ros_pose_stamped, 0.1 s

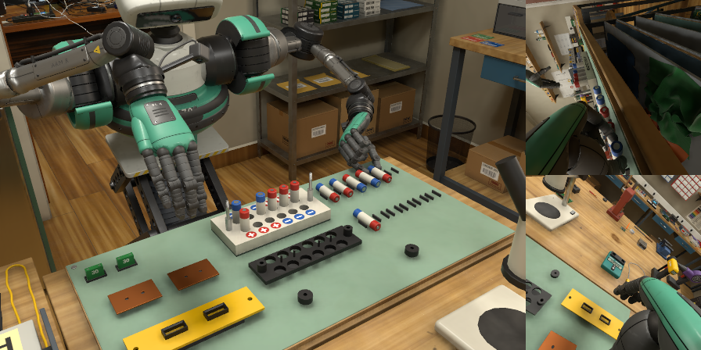R 573 -177 1091, 0 0 -100, 100 2 0, 96, tips 15 -12 123, 21 106 124, 4 106 125, -13 107 122, -28 104 102. L 413 338 903, 86 4 -50, -4 100 1, 11, tips 15 -28 124, 15 -64 125, 7 -44 75, -10 -40 66, -21 -39 59. Base. Camera 1207 -392 1475, -76 43 -49, 50 87 -3
right_pose: {position: {x: 0.5728, y: -0.1766, z: 1.0910}, orientation: {x: 0.700, y: 0.714, z: 0.000, w: 0.000}}
right_gripper: {position: 0.0960}
right_thumb: {thumb_x: 0.0150, thumb_y: -0.0121, thumb_z: 0.1231}
right_index: {index_x: 0.0211, index_y: 0.1057, index_z: 0.1242}
right_middle: {middle_x: 0.0040, middle_y: 0.1063, middle_z: 0.1253}
right_ring: {ring_x: -0.0125, ring_y: 0.1067, ring_z: 0.1216}
right_little: {little_x: -0.0281, little_y: 0.1044, little_z: 0.1022}
left_pose: {position: {x: 0.4134, y: 0.3383, z: 0.9025}, orientation: {x: -0.014, y: 0.866, z: 0.013, w: 0.499}}
left_gripper: {position: 0.0110}
left_thumb: {thumb_x: 0.0152, thumb_y: -0.0282, thumb_z: 0.1240}
left_index: {index_x: 0.0151, index_y: -0.0645, index_z: 0.1247}
left_middle: {middle_x: 0.0065, middle_y: -0.0441, middle_z: 0.0746}
left_ring: {ring_x: -0.0095, ring_y: -0.0404, ring_z: 0.0660}
left_little: {little_x: -0.0212, little_y: -0.0391, little_z: 0.0592}
base: {forward: 0.0000, left: 0.0000, turn_left: 0.000}

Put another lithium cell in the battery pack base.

right_pose: {position: {x: 0.5728, y: -0.1767, z: 1.0910}, orientation: {x: 0.700, y: 0.714, z: 0.000, w: 0.000}}
right_thumb: {thumb_x: 0.0149, thumb_y: -0.0120, thumb_z: 0.1231}
right_ring: {ring_x: -0.0126, ring_y: 0.1067, ring_z: 0.1216}
left_pose: {position: {x: 0.4135, y: 0.3381, z: 0.9025}, orientation: {x: -0.014, y: 0.866, z: 0.013, w: 0.499}}
left_gripper: {position: 0.0118}
left_thumb: {thumb_x: 0.0151, thumb_y: -0.0281, thumb_z: 0.1240}
left_index: {index_x: 0.0141, index_y: -0.0665, index_z: 0.1257}
left_middle: {middle_x: 0.0065, middle_y: -0.0440, middle_z: 0.0746}
left_ring: {ring_x: -0.0095, ring_y: -0.0405, ring_z: 0.0660}
left_little: {little_x: -0.0210, little_y: -0.0391, little_z: 0.0592}
base: {forward: 0.0000, left: -0.0002, turn_left: 0.000}
